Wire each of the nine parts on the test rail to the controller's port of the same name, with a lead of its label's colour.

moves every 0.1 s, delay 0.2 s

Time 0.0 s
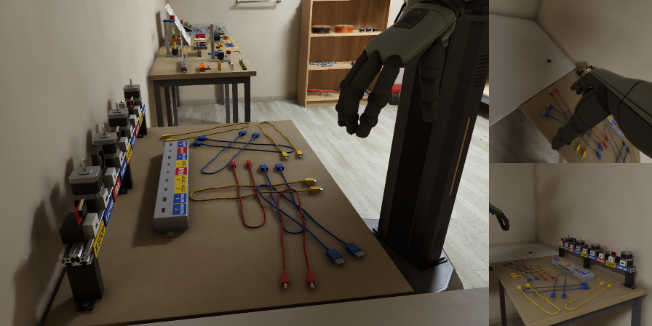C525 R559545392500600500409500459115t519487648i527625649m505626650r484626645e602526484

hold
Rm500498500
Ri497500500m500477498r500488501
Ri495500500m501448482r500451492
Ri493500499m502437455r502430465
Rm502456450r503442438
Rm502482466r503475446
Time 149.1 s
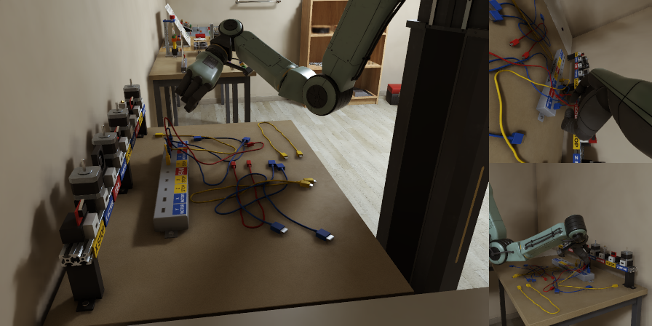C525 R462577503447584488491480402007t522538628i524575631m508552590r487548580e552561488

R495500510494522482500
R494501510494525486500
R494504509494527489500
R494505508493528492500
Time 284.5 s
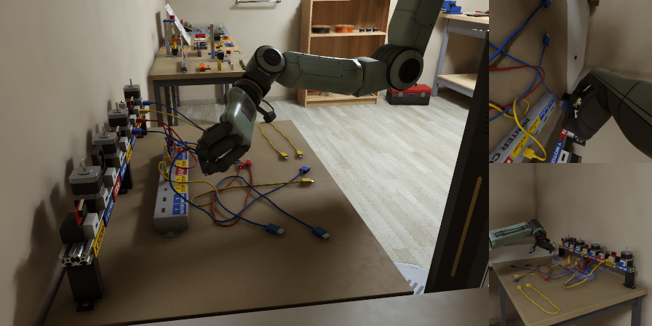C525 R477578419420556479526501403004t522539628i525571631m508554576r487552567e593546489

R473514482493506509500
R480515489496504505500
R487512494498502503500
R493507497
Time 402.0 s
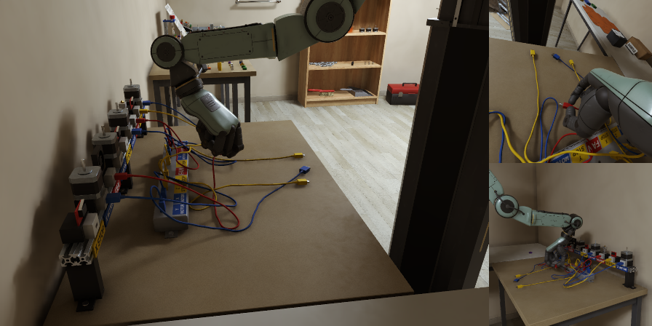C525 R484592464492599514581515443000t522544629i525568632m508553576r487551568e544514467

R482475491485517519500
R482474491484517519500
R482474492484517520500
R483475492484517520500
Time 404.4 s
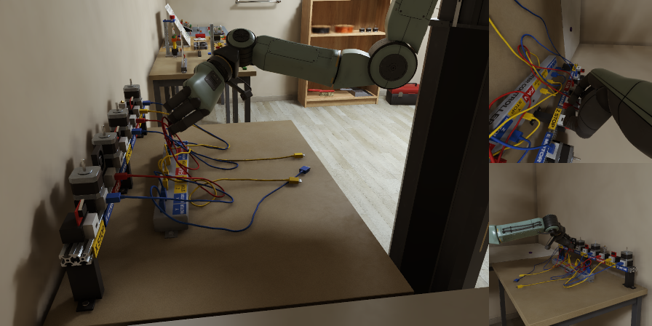C525 R459571452420559490509495400000t522544629i525568632m508553576r487551568e583540470

hold
hold
hold
hold
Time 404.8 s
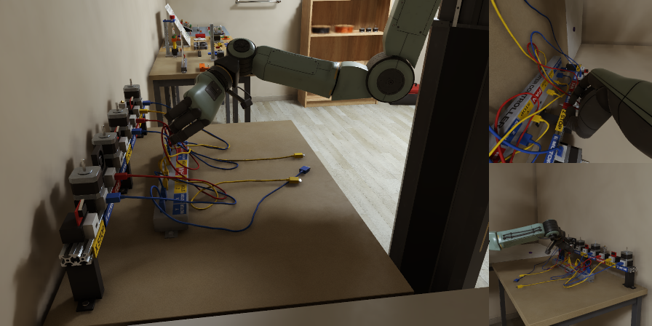C525 R459575452420559490509495400000t522544629i525568632m508553576r487551568e583548470

R500501500
R499502499499500503500
R497502498499500507500
R496503497499500510500
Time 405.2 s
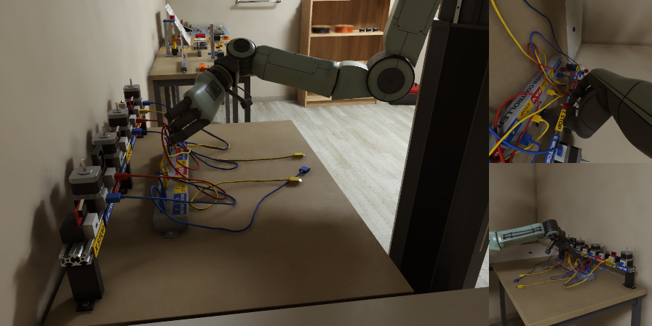C525 R459575452420559490509495401000t522544629i525568632m508553576r487551568e582547470

R494505496498500513500
R494512496498500514500
R495519496498500513500
R497522498499500508500
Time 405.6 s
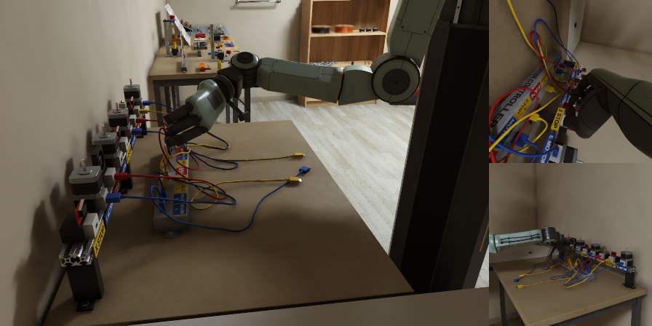C525 R456577450411544489510494401000t522544629i525568632m508553576r487551568e585548470

R500521500500501504500
R500514500
R501508499500500500500
R500504500
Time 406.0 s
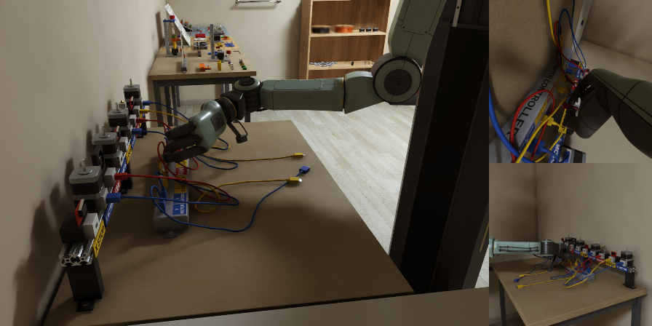C525 R455585450407534489510494401000t522544629i525568632m508553576r487551568e586548470

hold
hold
hold
hold
R500504501498500500500
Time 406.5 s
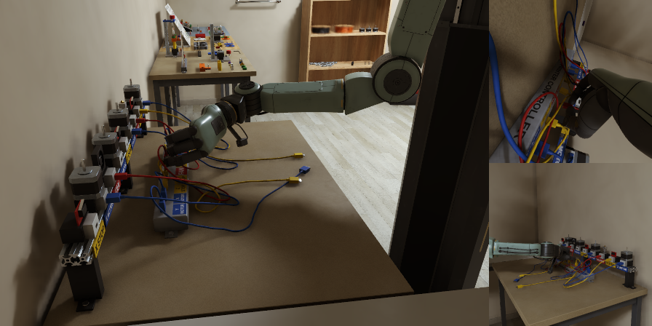C525 R455587449407535489510494401000t522544629i525568632m508553576r487551568e586548470

R500507502497500499500
R500507501498500499500
R500506500
R500504500
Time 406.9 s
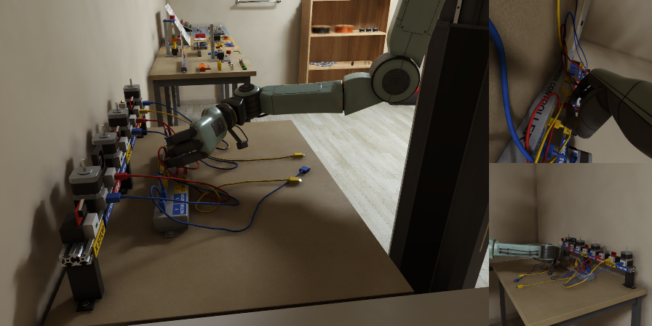C525 R455588450407535487510491401000t522544629i525568632m508553576r487551568e585548470

R500503500
R499503500
R499502499
R499503499
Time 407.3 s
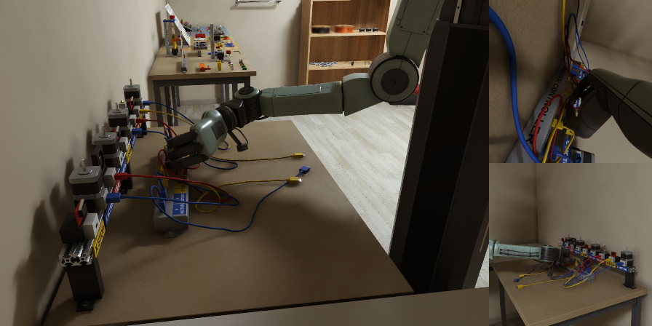C525 R455590450407535487510490401000t522544629i525568632m508553576r487551568e585548470

R499503499
R499503499
R499504499
R500506500
R500506500
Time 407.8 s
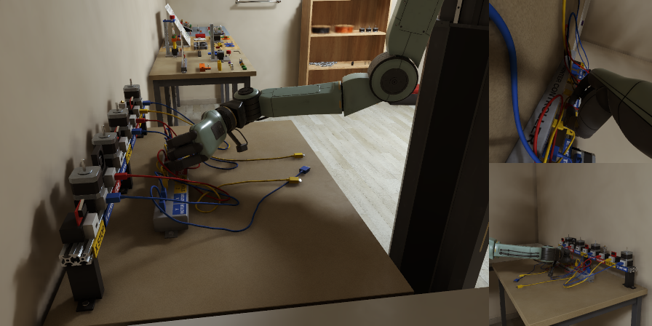C525 R455590450407535487510490401000t521544629i525568632m508553576r487551568e584548470

R499506500
hold
hold
R499507500
R500509500
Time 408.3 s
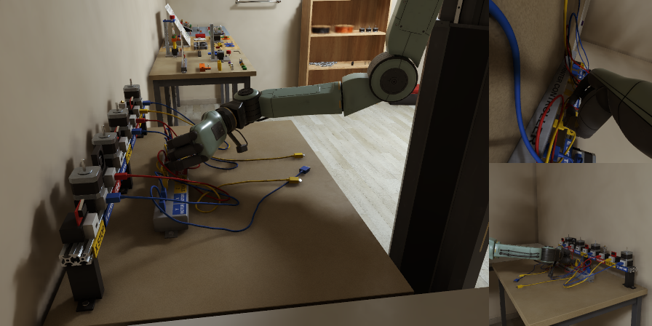C525 R455590450407535487510490401000t521544629i525568632m508553576r487551568e584547470

R500510500
R499511499
hold
hold
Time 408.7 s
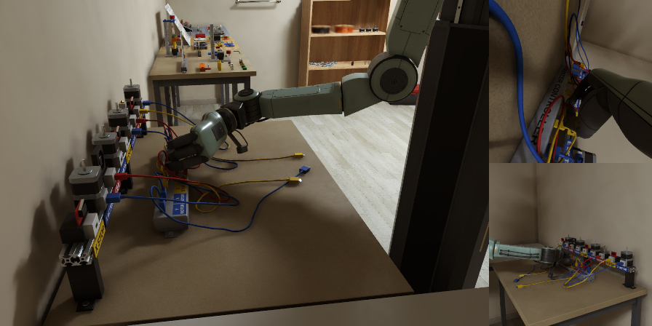C525 R455591450407534487510489401000t521544629i524568632m508553576r487551568e584547470

R499510500500500499500
R498510500499500499500
R497507501499500500500
R498506501499500500500
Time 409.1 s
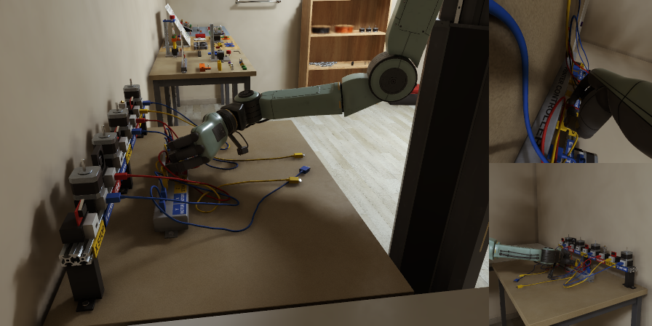C525 R455592450407535486511488401000t519544628i525568632m508553576r487551568e584547470

R498506501498500500500
R498506501498499499500
hold
hold
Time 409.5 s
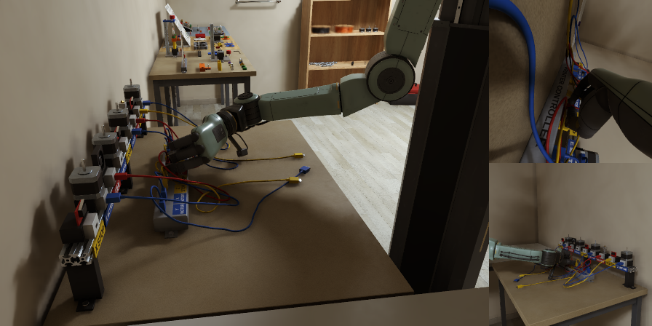C525 R455592450407534484511485402000t519544628i525568632m508553576r487551568e583547471

R497506500
R497507500
R496507501
hold
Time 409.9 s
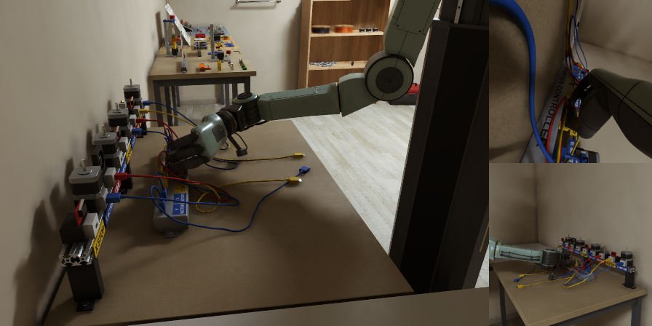C525 R455592450408535483512484402000t519544628i525568632m508553576r487551568e582547471

R496508501
hold
R496508501
hold
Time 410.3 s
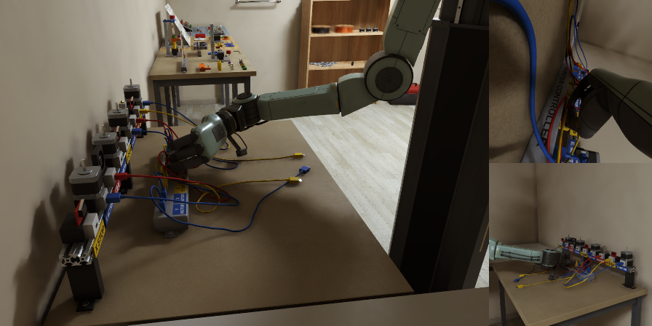C525 R455592450408535483512484402000t519544628i525568632m508553576r487551568e582547471

hold
R498504500t506520489i504479486r500501500
R501501499t505511494i502488492m500500505r500499505
R501500499t504500499i500500497m500498509r500498510
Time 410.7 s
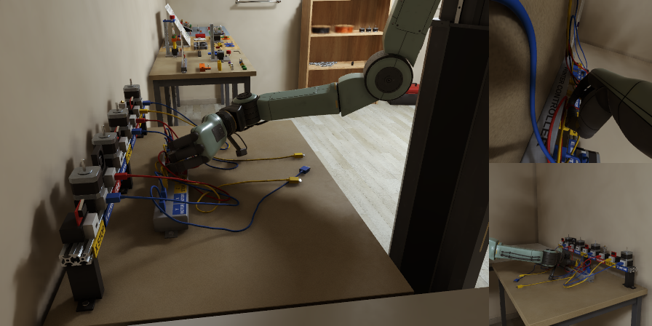C525 R455592450408535483512484402000t519544628i525568632m508553576r487551568e581547471

Rt503496501i499504499m500498510r500499508
R500497499t503496501i499505500m499501508r500499506
R500494499501500501500t502496501i499504500r500499503
R499493499506500501500t501498500i500503500m500501502
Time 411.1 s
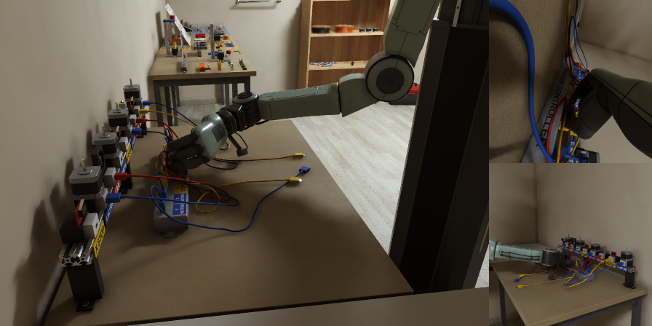C525 R456592450408535484512484402000t522542628i524571630m508551586r487549577e583547471

R499492499510500501500t499500500r500500501
R499492499512499501500i500501500
R498495499511499501500t500501500
R498497500506500501500i500499500
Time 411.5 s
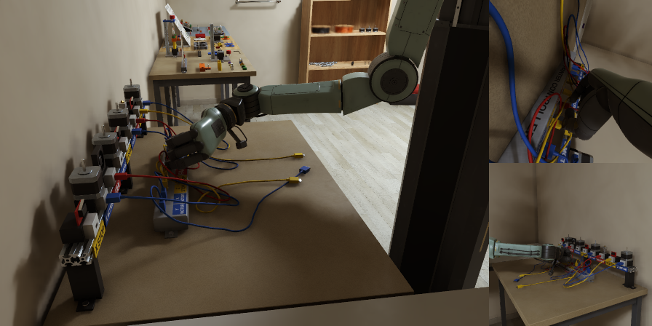C525 R455588450407535487512495401005t522539629i524574630m508553589r487548579e584548470

R500499500i500498500
hold
hold
hold
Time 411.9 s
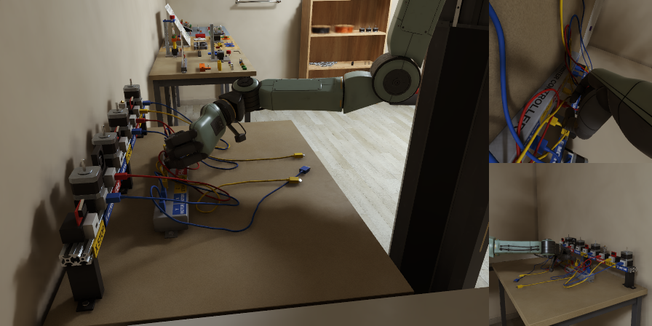C525 R455587450407535489513503401004t522540629i524573630m508553589r487549580e585548470

hold
R499500499t500501500i500498500
R499500499501500499500t500504500i501495500
R500500500
R500500500500500500500t500504500i501495500
Rt500504500i500495500
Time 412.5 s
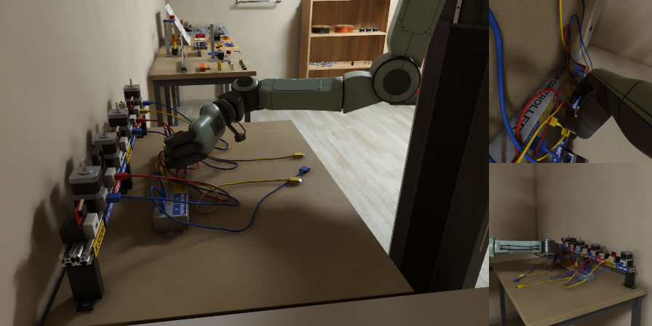C525 R455587449407536490513504401000t522542629i525570631m508553589r487549580e585548470

Ri500495500
Rt500504500i500495500
Rt501505497i501495497
Rt502515491i503486491m500500497r500500497
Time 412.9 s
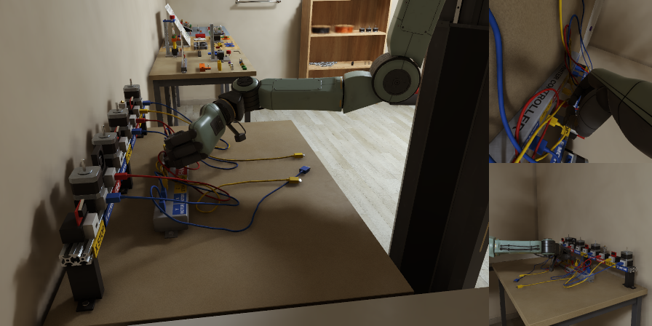C525 R455587449407536489513504401000t522545629i525565631m508553589r487549580e585548470

Rt503520488i504482488m500500496r500500496
Rt502516491i503485491m500500496
R501502500t502513493i502487493m500500496r500500497
R501504500t502514492m500500496r500501497
